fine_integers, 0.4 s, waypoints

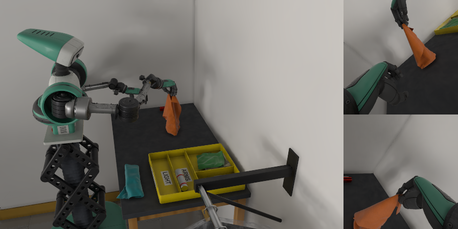R 588 145 263, 33 22 -92, 78 49 39, 0, tips 15 50 122, 22 59 126, 4 44 124, -13 47 122, -28 49 109. L 423 312 138, 37 -6 -93, -91 15 -38, 41, tips 15 -19 124, 21 -75 125, 4 -74 125, -13 -75 122, -27 -77 109. Base. Camera 246 -1619 1069, 17 87 -47, 98 -20 -3
58794,14495,26305,13987,25506,5227,0,1514,4986,12218,2210,5858,12650,405,4355,12394,-1262,4729,12196,-2801,4900,10929,42262,31246,13802,-18452,21806,-4262,4054,1508,-1898,12408,2104,-7468,12530,394,-7437,12521,-1275,-7488,12159,-2724,-7669,10928,0,0,0

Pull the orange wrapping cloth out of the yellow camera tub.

54020,13600,24006,14884,25641,4046,0,1734,6712,11386,1984,4249,12023,451,4059,12211,-1261,4779,12195,-2790,4926,10928,41171,31923,13106,-18564,21978,-3969,4006,1530,-1900,12386,2031,-7414,12551,394,-7432,12525,-1277,-7471,12157,-2728,-7652,10929,-5,11,1
